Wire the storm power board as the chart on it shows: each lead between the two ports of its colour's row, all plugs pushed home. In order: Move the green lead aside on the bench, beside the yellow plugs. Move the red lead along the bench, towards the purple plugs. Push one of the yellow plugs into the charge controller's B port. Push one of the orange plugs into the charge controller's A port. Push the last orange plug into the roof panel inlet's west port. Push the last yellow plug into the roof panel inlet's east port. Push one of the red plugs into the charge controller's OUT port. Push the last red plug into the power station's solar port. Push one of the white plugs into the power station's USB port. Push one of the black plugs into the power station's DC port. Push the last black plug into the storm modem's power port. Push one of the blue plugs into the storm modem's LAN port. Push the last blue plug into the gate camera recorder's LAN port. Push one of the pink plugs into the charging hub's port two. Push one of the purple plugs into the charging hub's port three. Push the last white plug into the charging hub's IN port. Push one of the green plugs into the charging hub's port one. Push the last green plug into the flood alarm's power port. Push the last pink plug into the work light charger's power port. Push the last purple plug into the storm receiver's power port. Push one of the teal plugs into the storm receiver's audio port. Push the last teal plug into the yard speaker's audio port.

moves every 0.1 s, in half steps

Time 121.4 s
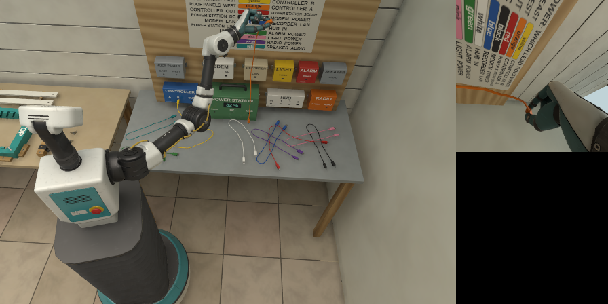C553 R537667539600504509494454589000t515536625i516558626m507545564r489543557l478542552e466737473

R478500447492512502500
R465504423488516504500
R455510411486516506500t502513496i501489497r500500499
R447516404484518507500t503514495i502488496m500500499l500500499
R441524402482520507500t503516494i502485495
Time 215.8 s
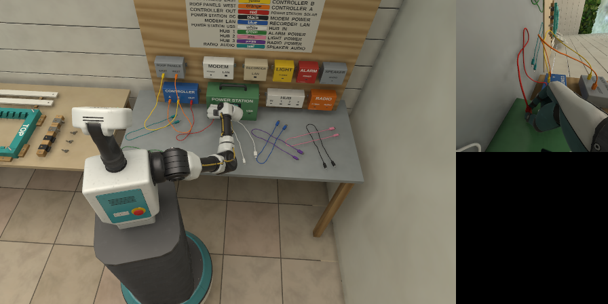C553 R481820561498567574400500497000t516537624i516557626m507545563r490543556l478542551e495782450

hold
hold
R498496498
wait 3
Rt502520492i504478491
Rt501505499i501495499
Rt500498500i500501500
Rt500496500i500503500
Rt500494500i499506499m500500501r500499501l500500501
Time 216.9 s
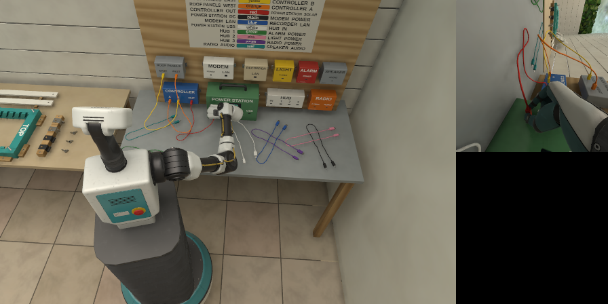C553 R481820561498567574400500498002t516535624i516560626m507545563r490543556l478542551e495782450

Rt500491500i499508499m500499505r500498503l500498504
Rt499494500i499506499m500499504r500497504l500499503
Ri500502500m500499507r500498506l501498505
R500492494t500498500i500502500r500500504l501500503
R503482484504502498500m499501504r500500504l500500503
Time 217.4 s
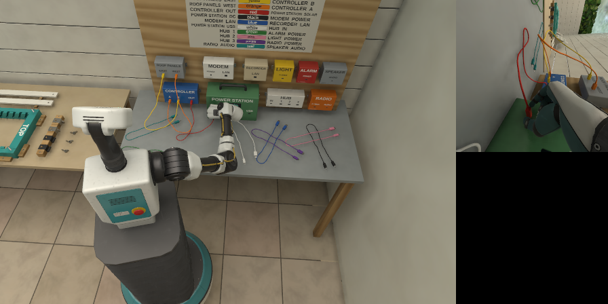C553 R481820561498567574400500498013t515527624i515567625m507543570r490540562l478540556e495782450

R507470466504504498500m499500502l500500502
R506454438500506498500m500500502r500500502
R503444422494510500500m500500502r500500502l501500501
R512440428482524499500m500500502l501500501
R524446449474538499500
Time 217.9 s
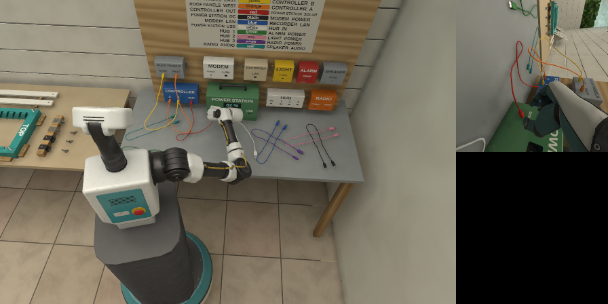C553 R484810547506570571400502507015t515526624i515569625m506544573r490540566l479540558e511777434

R535456471470550501500
R539468481472558501500m500500501l500499501
R544476485478562501500
R545478482482562501500
R547480480486564500500
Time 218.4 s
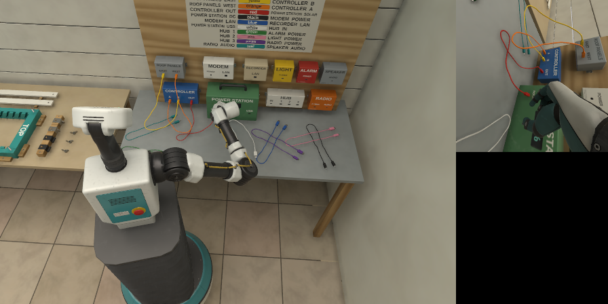C553 R494803541531582547412506547015t515526624i515569625m506543574r490540566l479539560e516773432

R545480480490564500500
R543486479492564502500
R543488475494566502500
R545490470496566500500
R545492468496566500500
